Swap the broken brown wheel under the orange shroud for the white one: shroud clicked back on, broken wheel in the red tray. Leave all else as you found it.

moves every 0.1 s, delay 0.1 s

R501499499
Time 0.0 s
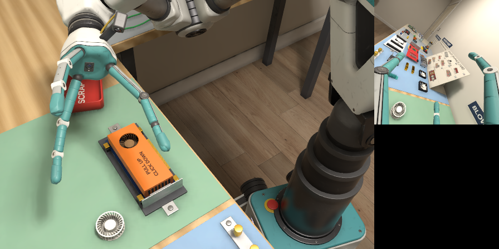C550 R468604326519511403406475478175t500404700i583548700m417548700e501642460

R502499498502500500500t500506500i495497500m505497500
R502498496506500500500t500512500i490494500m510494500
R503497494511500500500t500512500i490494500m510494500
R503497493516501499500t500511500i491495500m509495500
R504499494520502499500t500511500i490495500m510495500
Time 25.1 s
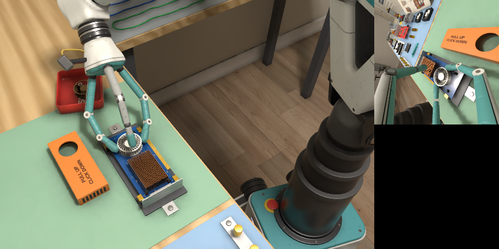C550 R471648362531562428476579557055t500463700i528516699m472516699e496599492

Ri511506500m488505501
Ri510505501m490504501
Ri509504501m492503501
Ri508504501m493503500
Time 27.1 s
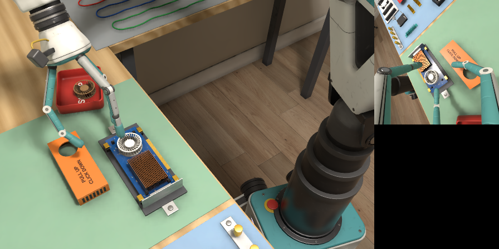C550 R460639361533585459428551546085t500452700i543525699m457525699e478593471

R487501495509482514500
R485501496508482514500
R485501496508481514500
R485502496509481514500
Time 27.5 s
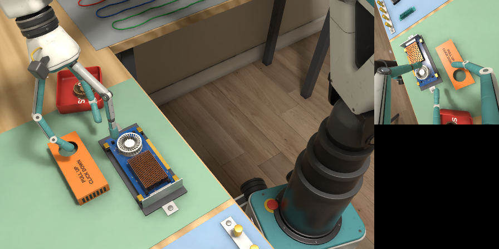C550 R454640361527593474412534533085t500452700i543525699m457525699e473590462

R485503496509481514500e490490478
R484504496509481514500
R484504496508481514500
R484504497508482513500
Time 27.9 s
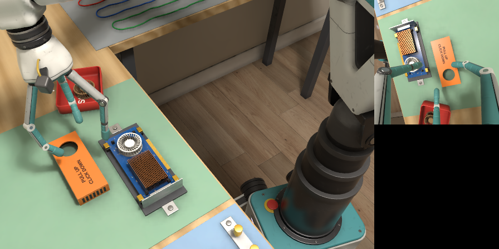C550 R448642361516598488403517515085t500452700i543525699m457525699e469587454

R485504496507484512500
R488503498506488509500
R492502498504491507500
R496501499
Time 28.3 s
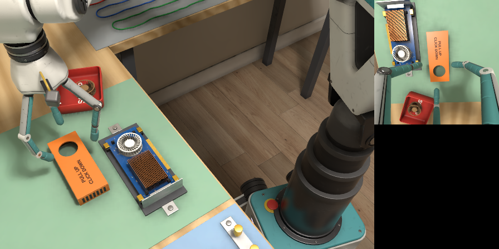C550 R442644361504600498400504497085t500452700i543525699m457525699e467585448

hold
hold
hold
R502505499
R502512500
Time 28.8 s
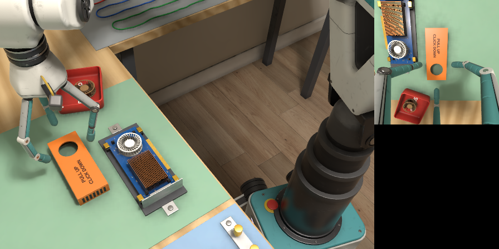C550 R440644361500600500400500493085t500452700i543525699m457525699e467585448

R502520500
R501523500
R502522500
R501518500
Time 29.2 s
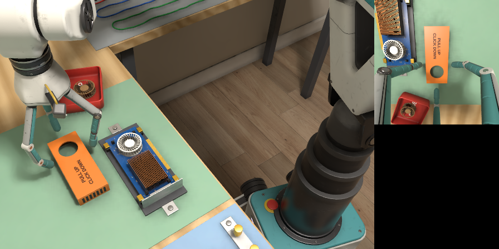C550 R440650361500600500400500493085t500452700i543525699m457525699e468588448

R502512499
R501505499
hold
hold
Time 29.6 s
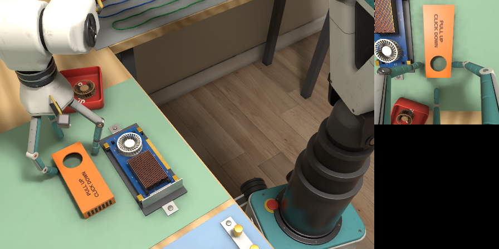C550 R440655361500600500400500493085t500452700i543525699m457525699e468591448

R501488500
R501477500
R501469499
R502469499e498484500
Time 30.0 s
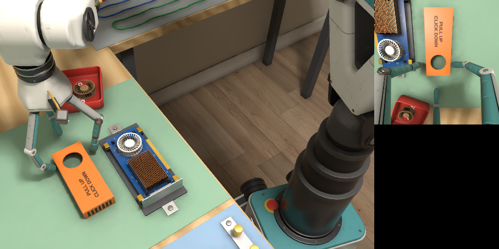C550 R440651361500600500400500493085t500452700i543525699m457525699e468590448

R502478499
hold
hold
hold
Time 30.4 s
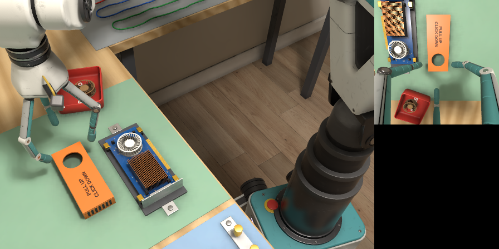C550 R441645361500600500400500493085t500452700i543525699m457525699e467585448

hold
R504499493
R508499486
R510499481
R511500480
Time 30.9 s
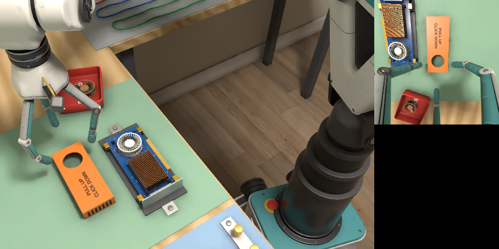C550 R442645359500600500400500493085t500452700i543525699m457525699e467585445

R508505486
R505512492
R502519498
R501523500
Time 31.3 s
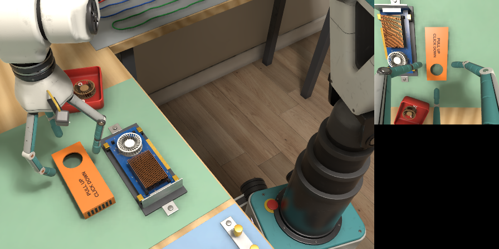C550 R444646354500600500400500493085t500452700i543525699m457525699e466586442

R501522500
R501518500
R502511499
hold
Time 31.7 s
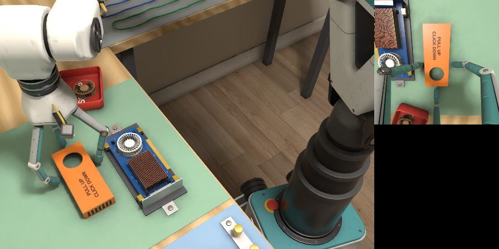C550 R444654354501600500400501493085t500452700i543525699m457525699e467590443

hold
hold
R501499500
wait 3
R501499500
hold
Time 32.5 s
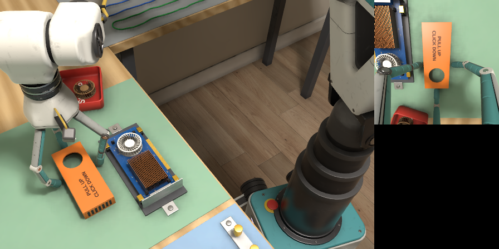C550 R444655354500600500400500493085t500452700i543525699m457525699e467591443

hold
Rt500505500i495497500m505497500
Ri491495500m509494500
Rt500505500i496498500m504497500
Rt500505500i496498500m504498500
Rt500503500i496498500m503498500
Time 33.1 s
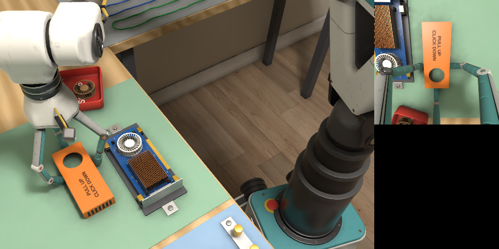C550 R444655355500600500400500493071t500457700i536521699m464520699e467591443

Rt500512498i485491498m515491498
Rt500522495i472483493m527484493
Rt500527493i467480490m532482490
R501493499t500520495i474483492m525487493
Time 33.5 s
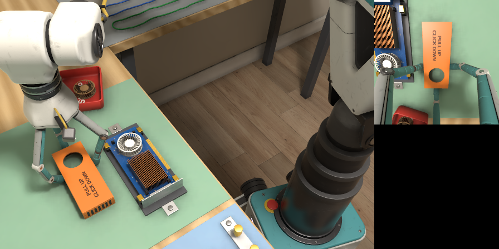C550 R444655355500600500400500493064t500461699i533520699m468518699e467591443

R501483499t500514498i481486495m517490496
R505470501t500509499i487489497m512493498e498484503
R513460503t500506500i490491498m509494499
R527462508500501500500t500506500i491492498m507496499
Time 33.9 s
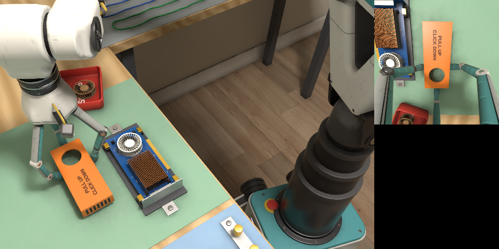C550 R444650355500600500400500493063t500461699i533520699m468518699e466587443

R544474514t500506499i492493498m506497499
R556488518
R560496520
R552501517t500508499i490492498m508496499
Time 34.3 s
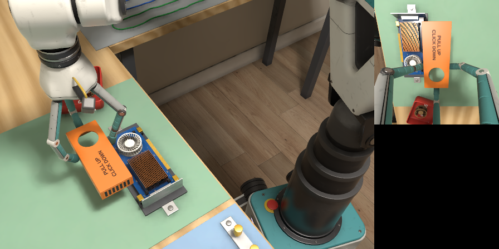C550 R455642358500600500400500494064t500460699i534520699m468518699e467585448

R538507512t500509499i488491498m509495498
R523509506
R511507502
Ri489491498m508495499
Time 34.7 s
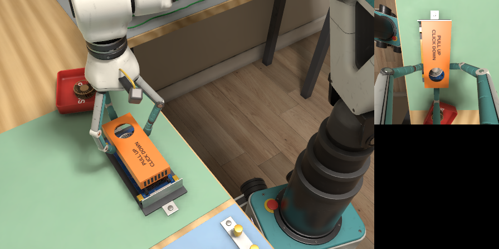C550 R469643363500600500400500494064t500460699i534519699m469518699e469587453

hold
hold
R500504500500501500500t500507499i490492497m507495498
R500509500m506495498
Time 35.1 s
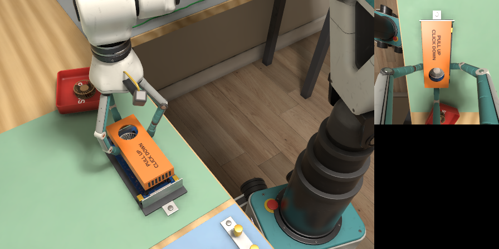C550 R470644363500600500400500494064t500460699i534519699m468518699e469588453

R500513501i491492498
R500513500499500500500t500509499i490492498m508495499e503505506
R500512500t500512498i486490497m512494498
R501511499t500513498i485489497m512493498
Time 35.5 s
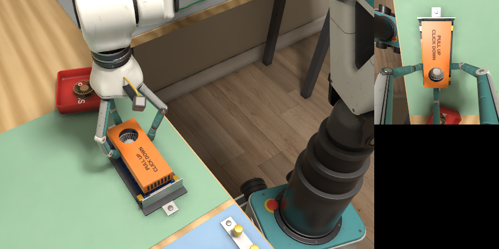C550 R470648364500600500400500495064t500460699i534519699m468517699e470590454

R501507499t500512498i486489497
Rt500510499i487489497m510493498
R501500500t500509499i488490497m509494498
Ri489491498m508495498
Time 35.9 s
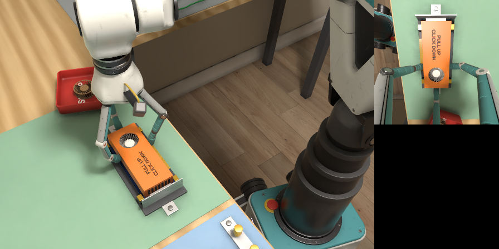C550 R470651364500600499400500494064t500460699i534519699m469517699e470590455

hold
Rt500510499
Rt500505499i494495499m504497499
Rt500499500i499500500m500500501
Ri501500500m499500500
Rt500498500i501501500m499501500
Rt500498500i502501500m498501500
Rt500497500i502501500m498501500
Rt500495500i505503500m493504500
R501499499t500497500i504503500m493504500
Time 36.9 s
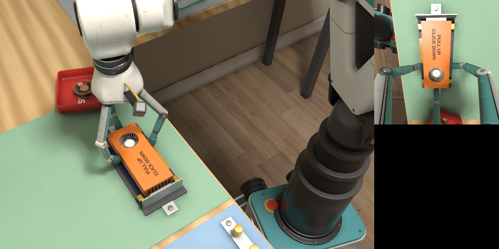C550 R470651364501600499400500494070t500456699i537521699m466519699e470591455

hold
hold
R501495499
R501488499
